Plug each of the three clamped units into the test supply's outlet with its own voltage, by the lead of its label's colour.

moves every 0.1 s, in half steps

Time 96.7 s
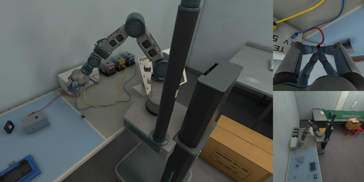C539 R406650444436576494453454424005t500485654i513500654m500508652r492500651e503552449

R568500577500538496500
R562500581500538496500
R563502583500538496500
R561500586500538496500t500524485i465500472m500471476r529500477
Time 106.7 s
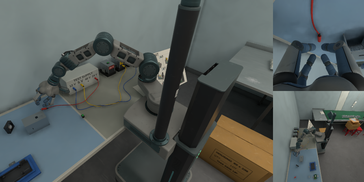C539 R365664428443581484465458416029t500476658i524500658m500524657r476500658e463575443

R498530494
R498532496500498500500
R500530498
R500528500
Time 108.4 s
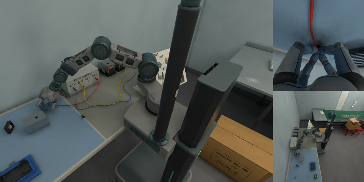C539 R364674427443581483465458416007t500484655i514500654m500510652r491500652e460580443

Rt500509495r511500493
Ri484500490m500489493
hold
hold
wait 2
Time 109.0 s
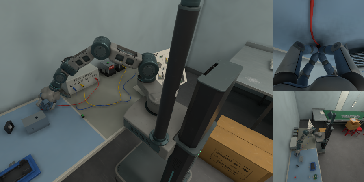C539 R364674427443581483465458416007t500484654i514500654m500510652r491500652e460580443

R500486500500504500500
R502466500500510500500e513486493
R504442500500514500500
R510426501500518500500
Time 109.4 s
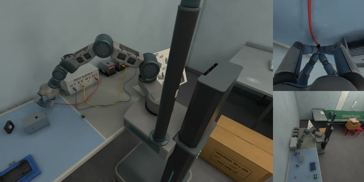C539 R365668427443581487460458418007t500484654i514500654m500510652r491500652e463577442

R527416508500518500500t500511494i482500489m500487492r513500492
R551418516500518498500t500514492i477500485m500482488r517500488
R578440528500518500500t500517489i473500481m500478484r521500484
R597466533500520500500t500520487i469500476m500475480r525500480
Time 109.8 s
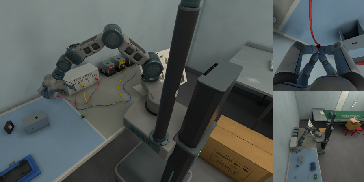C539 R377651431441581495449458425006t500484654i513500654m500509652r492500651e475564441

R607488536500520498500t500523484i466500472m500471476r528500476
R607496536500518498500t500526482i462500467m500468472r531500472
R606502542500518498500i462500468r531500473
R604502546500518498500m500469473
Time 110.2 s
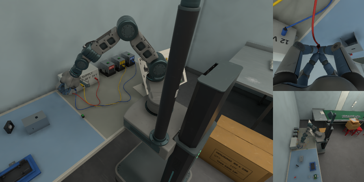C539 R396650438441581502440458432006t500484654i513500654m500509651r492500651e492554443

R601502554500518498500
R595502561500518500500e573480514
R588502571500520500500
R584500576500520498500t500524484i465500471m500471476r528500476
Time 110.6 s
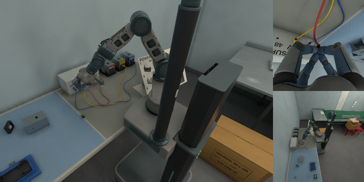C539 R419650453442580511430458442006t500484654i513500654m500509651r492500651e508549446

R580500578500518498500t500519488i471500478m500477483r522500483
R578500578500518498500t500514492i478500485m500484489r515500489
R580500580500518500500t500510494i483500489m500489493r510500493
R578500580500518500500t500509495i484500490m500490494r509500494
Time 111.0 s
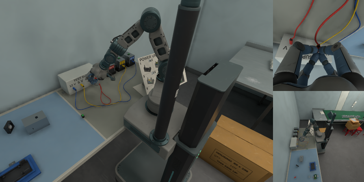C539 R436650470444581519423458452007t500484654i513500654m500510652r491500651e520546450

R577502582500518498500
R575500584500520498500r510500494
R571500589500520500500
R565500591502518500500e539504517
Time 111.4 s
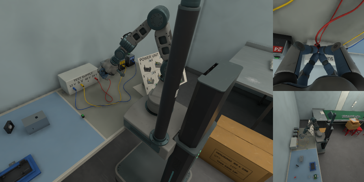C539 R451650488447581526417458463007t500484654i513500654m500510652r491500652e530544453

R559500594502518498500
R558500598500520498500
R552500600500520500500
R548500601500518500500
